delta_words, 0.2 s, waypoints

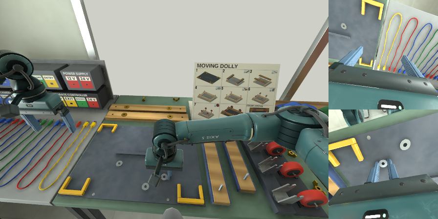R 0 469 245, -1 100 0, -100 -1 6, 22. L -362 317 324, 0 100 0, -100 0 5, 110. Base. Camera 481, 0 60 80, 100 0 0

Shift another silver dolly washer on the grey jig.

R up 7 close 22 B500500500
